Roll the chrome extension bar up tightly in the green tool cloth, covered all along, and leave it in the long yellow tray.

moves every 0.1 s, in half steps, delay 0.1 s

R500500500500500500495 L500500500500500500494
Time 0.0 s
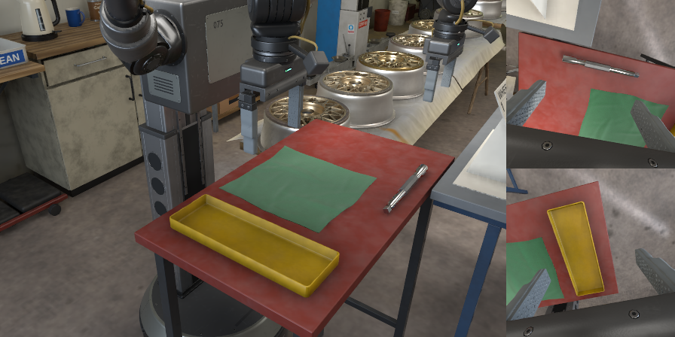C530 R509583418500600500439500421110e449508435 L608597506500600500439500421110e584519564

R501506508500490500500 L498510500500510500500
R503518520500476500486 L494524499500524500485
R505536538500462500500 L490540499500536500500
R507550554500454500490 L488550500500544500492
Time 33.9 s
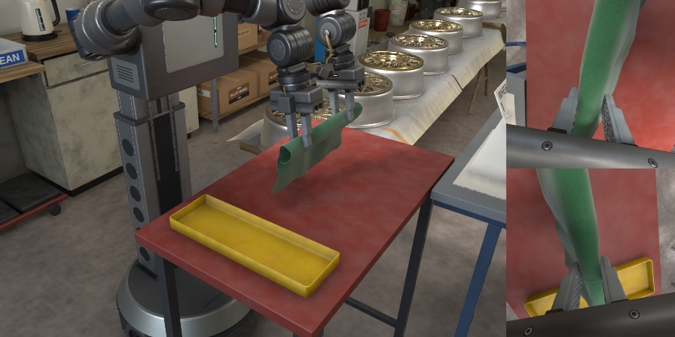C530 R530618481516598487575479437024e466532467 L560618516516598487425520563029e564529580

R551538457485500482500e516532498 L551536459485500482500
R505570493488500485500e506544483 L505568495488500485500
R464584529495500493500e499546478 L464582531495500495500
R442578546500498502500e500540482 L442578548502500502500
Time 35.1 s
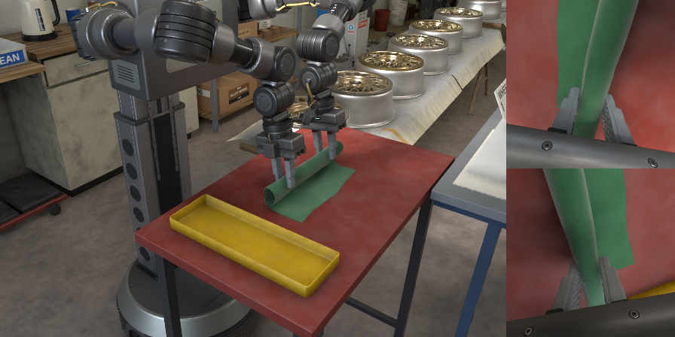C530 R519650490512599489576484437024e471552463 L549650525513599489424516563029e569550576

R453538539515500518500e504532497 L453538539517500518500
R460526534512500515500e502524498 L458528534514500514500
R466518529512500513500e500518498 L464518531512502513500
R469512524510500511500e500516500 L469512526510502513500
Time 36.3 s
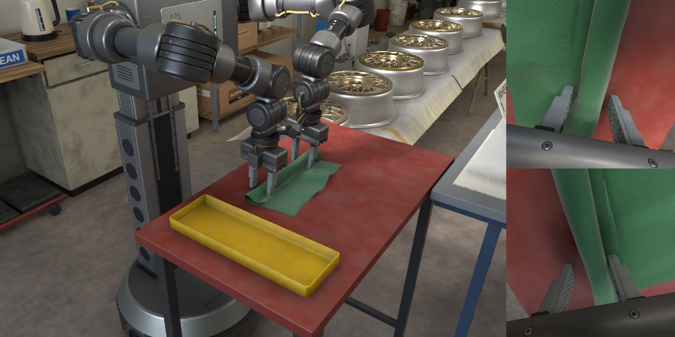C530 R506660501495600504577507436045e471560462 L536659536494600505423493564045e571559575

R515446488498500498500 L513448488
R527438478498500498508 L527438476497500496508
R551452459 L551452457
R569480442500500500513 L569480442500500500505
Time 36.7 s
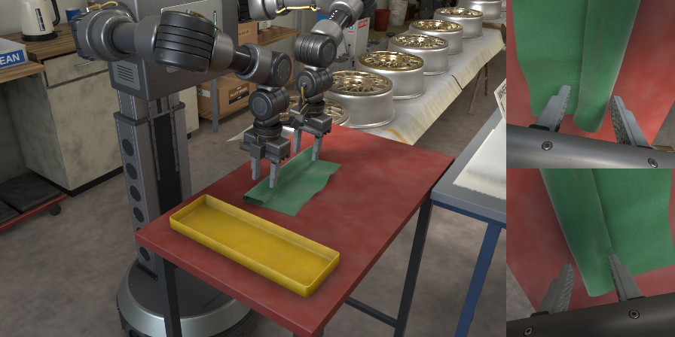C530 R509651499496600503577505436045e470554462 L538651534496600504423494564053e571553576

R578500435e523498523 L578498435e485498480
R574504438 L574504438500500500500e483500476
R558500452 L558500452
R538498469 L538500469
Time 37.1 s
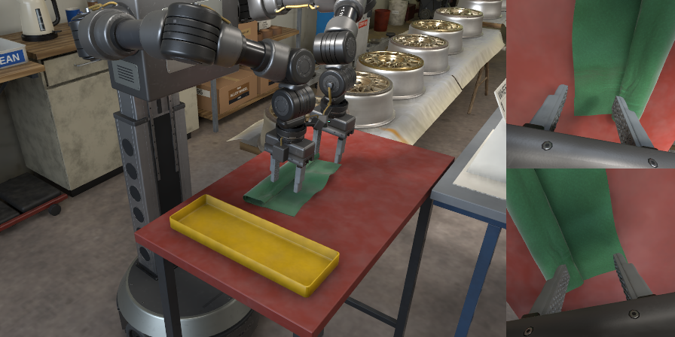C530 R522649487495600504577506436058e474552466 L552649523495600504423494564058e568551573

R520498485 L520498485
R507500495500500498503 L507500493
R502502498 L502500498
hold
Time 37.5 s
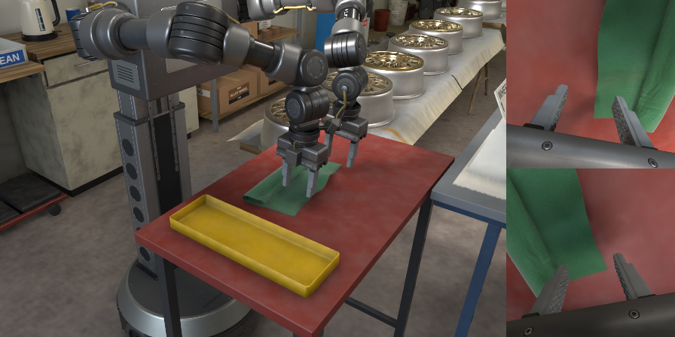C530 R528649483496600504577506436061e476553468 L557648518496600504423494564058e566552571

hold
hold
hold
R504512497500500502486 L493512505500500500490
R507528495500500502472 L485526510500500500475
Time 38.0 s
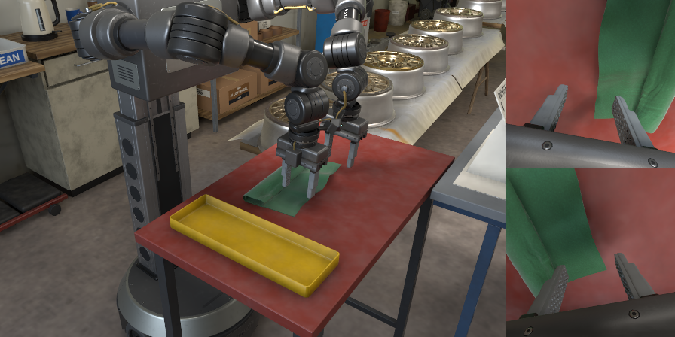C530 R528649483496600504577505436061e476553468 L557649518496600503423495564058e566552571

R509542493 L480540517
R509544493 L482544517500500502500
R505540495 L487540512
R502534498 L493534505
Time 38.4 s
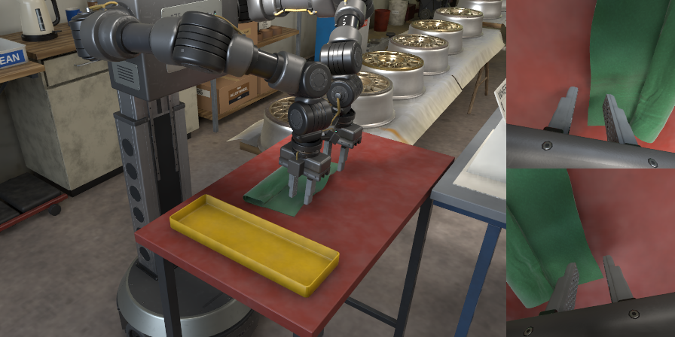C530 R529655482495600504577506436033e478558469 L554655521496600504423494564033e568556571

R500530500 L498530502
R500526500500500500489 L498528500500500500489
R498516502 L498520502
R495514505500500500478 L495512505502500500477
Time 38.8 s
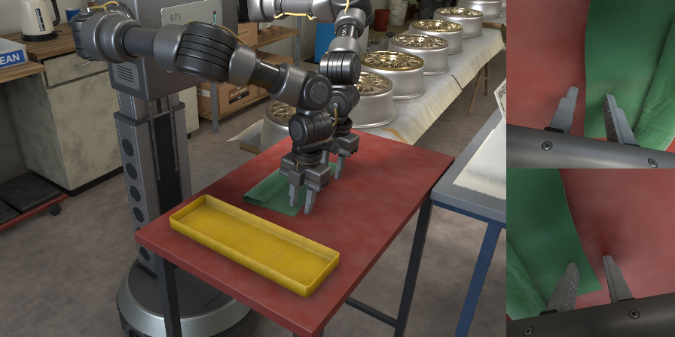C530 R529661482495600504577506436032e479562470 L553661521495600504423494564032e568560571

R489512510 L489512510
R489512508502500502494 L489512510502500502494
R491512505502500502494 L493512507500500502495
R494514503 L495512507
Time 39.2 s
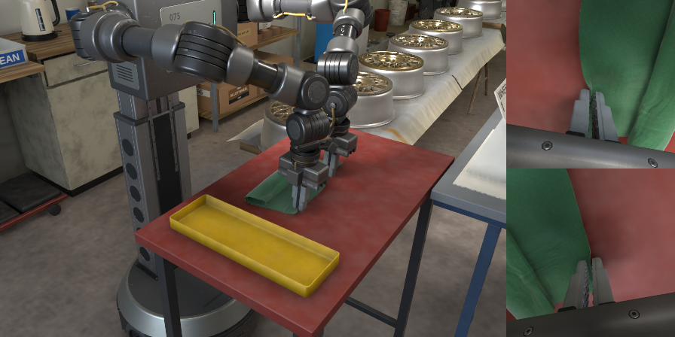C530 R528661483496600503577505436003e478562469 L552661522496600504423495564005e568561571

R494512503500500502500
L497510504
L498510502502500502490
hold
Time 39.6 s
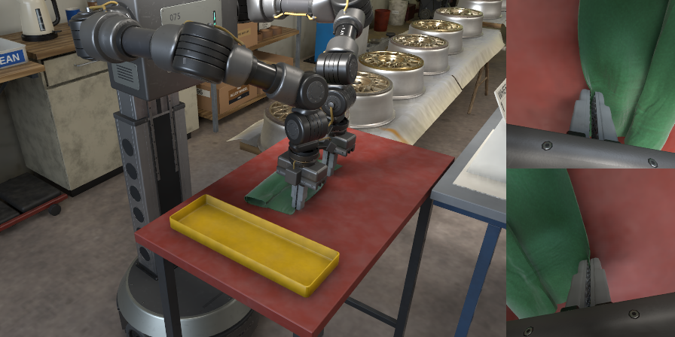C530 R528661483496600504577505436003e478562469 L552661523496600503423495564005e568561572

hold
hold
R495496505 L499500504
R489478508 L495488507e503482506
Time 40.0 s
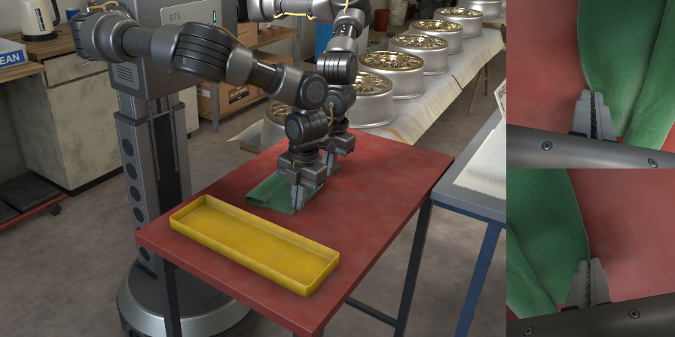C530 R528661483496600504577505436003e478562469 L551661523495600504423494564003e568561572

R483450512 L489468511500500498500
R476428517498500498500e478444485 L484450516
R469422526497500496500e474436485 L477440521497500496500
R464428531495500495500 L471442524495500495500
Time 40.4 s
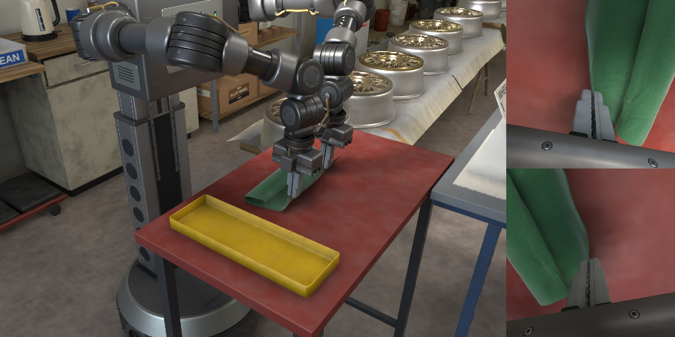C530 R524651486496600503577505436002e475556466 L549654525496600503423495564002e569556573

R458436536495500495500 L467446527495500495500
R453444539496500497500 L466452529495500495500
R447452543498500498500 L460458532
R442460548 L456464536
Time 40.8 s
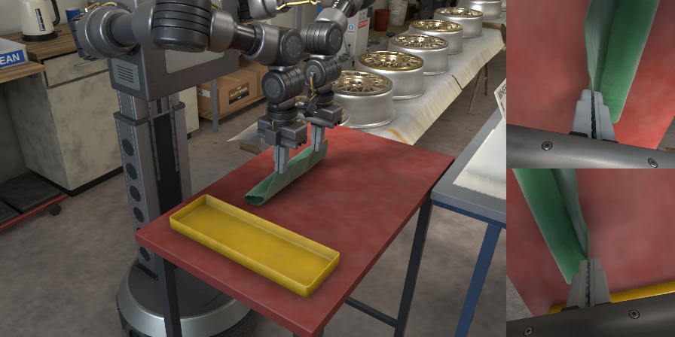C530 R516639493500600500577500436002e469546464 L543644530500600500423500564002e570548577

R436474553 L453474541
R435490555e489484495 L449486543e496482501
R433512555 L447504543
R435530555 L447520543
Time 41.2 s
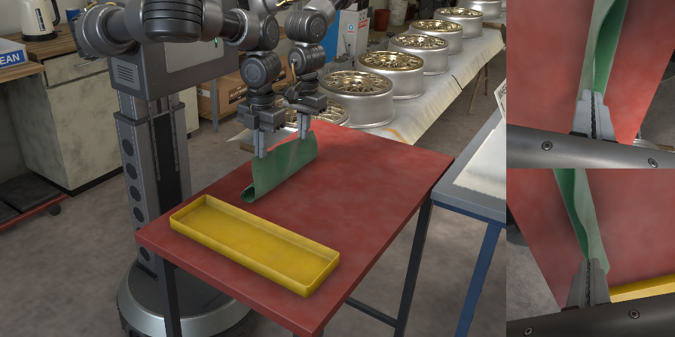C530 R504635503500600500577500436002e466541462 L534640538500600500423500564002e570544579

R440550550 L451536541
R449562543 L458546536
R462566533 L469550526
R473564524 L478548519
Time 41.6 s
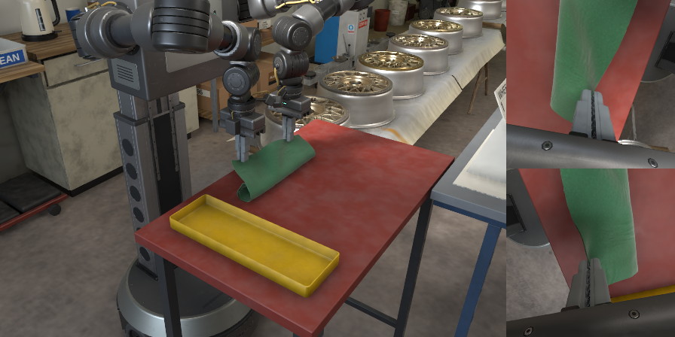C530 R493644512500600500577500436002e469547463 L525646545500600500423500564002e569548576

R484554514 L485540512
R489544510500500500510 L489532508500500500510
R493524505 L493516507
R493506505500500500522 L495502505500500500520
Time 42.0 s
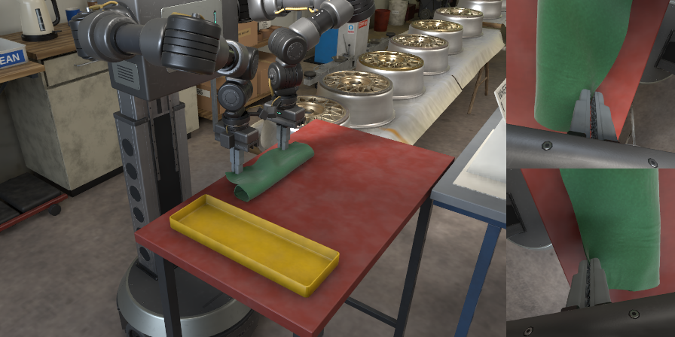C530 R490654514499600500577500436006e473557464 L522654547500600500423500564011e569555573

R495494505 L495494505
R495490505e500484502 L493490505
R498480502 L496484503
R505468495500500500510 L504474497500500500505
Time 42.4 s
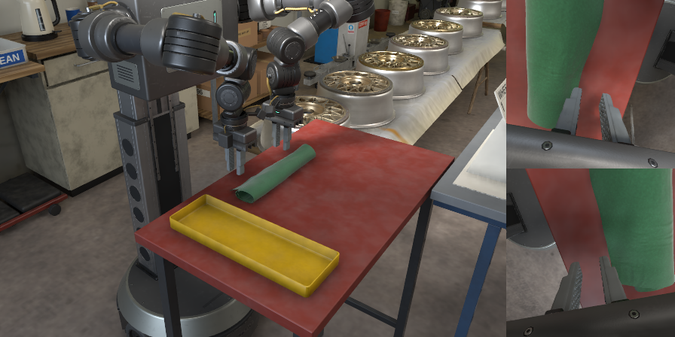C530 R489654515500600500577500436024e473557464 L521653548500600500423500564024e569555573

R522456481 L516462486e500458512
R540452466500500500518 L525456478500498500522e500454516
R556462452 L538462467
R564478447500500500512 L545478462500500500517
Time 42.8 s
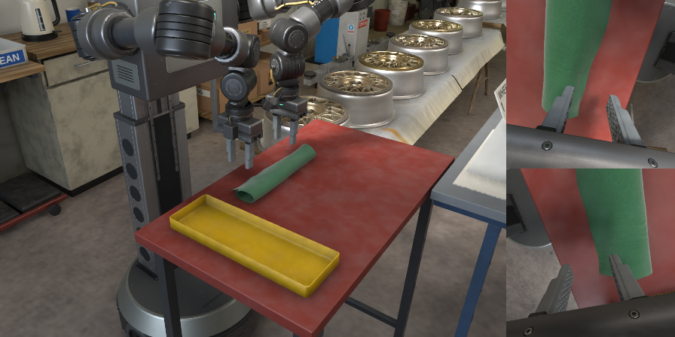C530 R494645511500600500577500436052e470550463 L524646545500600500423500564050e569548575

R556492454 L544490466
R542498466 L533496475
R520500483 L517498488
L505498495
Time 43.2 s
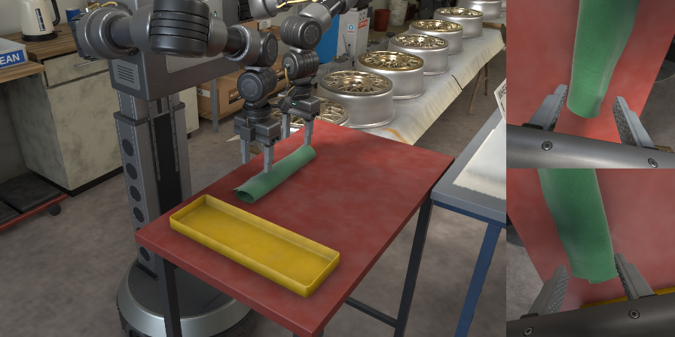C530 R504644503499600500577501436060e468548462 L532644539500600500423500564060e570546578

R498498500
hold
hold
hold
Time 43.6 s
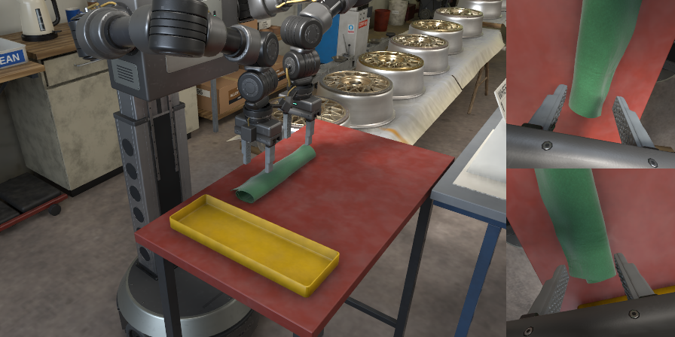C530 R504644503500600500577500436060e468548462 L532643539500600500423500564060e570546578

R502516500500500500505 L502514498500500500496
R502534500500500500507 L503530496500500500493
R504552497 L505548495
R504560497e510540499 L505554495
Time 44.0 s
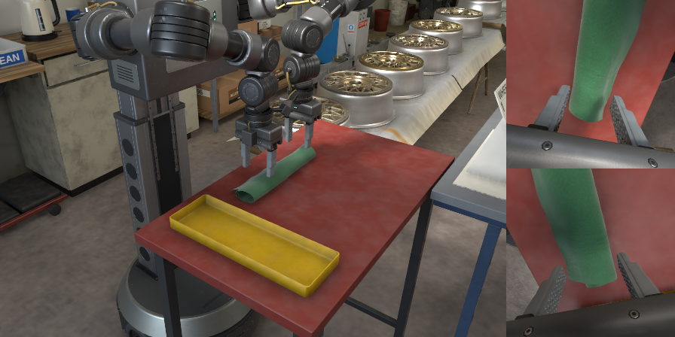C530 R504647503500600500577500436067e469550462 L532647539500600500423500564053e570548577

R502556498 L504552497
R500546500500500498484 L500542500500500500491
R502528498 L498530502
R503512496500500500473 L498522500500500500494
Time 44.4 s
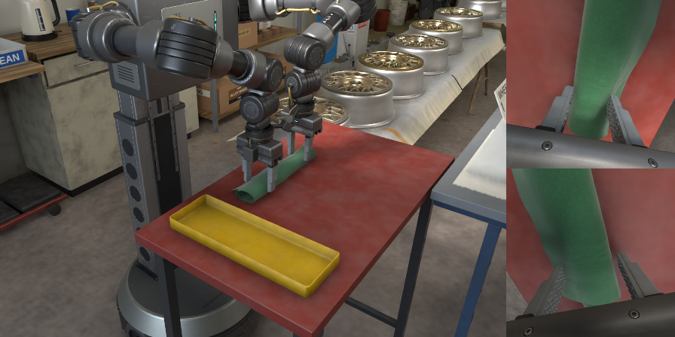C530 R505658502500600500577500436060e471558462 L533656538500600500423499564044e571556576

R505506495 L500514500
R506510497500500500495 L500514500500500500497
R504512497 L500512500
R504510497500500500493 L498512500500500500492
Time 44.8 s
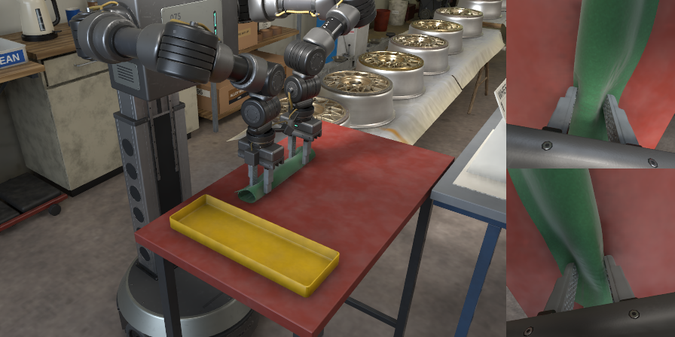C530 R506659502500600500577500436035e471560462 L533659538500600500423500564035e571559575

R502506498 L498512502
R502506498500500500490 L498514502500500500490
R502506498500500500490 L500512502500500500490
R501504496500500500490 L500512502502500502490
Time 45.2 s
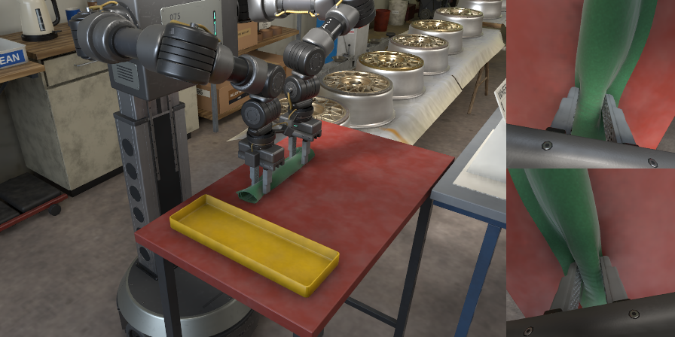C530 R506660502500600500577500436026e471561462 L533659538501600499423501564031e571559575

R501504496500502500490
R501504496500502500490
hold
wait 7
R501488496 L498496502
